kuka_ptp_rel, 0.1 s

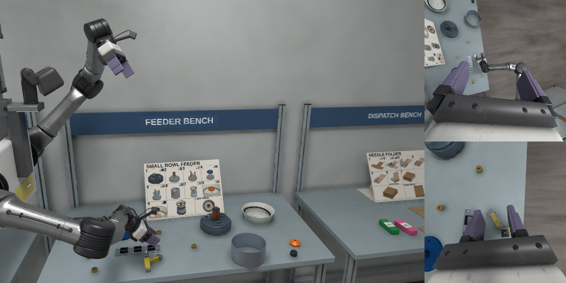R joints 76 19 -107 101 24 -66 -88, 554 3 129, 69 16 -71, 22 -98 0, 44. L joints 134 18 -71 71 105 -99 52, 470 45 803, 50 -32 -80, -27 -94 20, 94. Torso joints 451. Base. Camera 571 -1232 922, 17 94 -29, 98 -17 2

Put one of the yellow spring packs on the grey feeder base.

R: PTP_REL {A1 -0.47, A2 0.69, A3 -0.29, A4 1.33, A5 -0.98, A6 -0.73, A7 0.73}
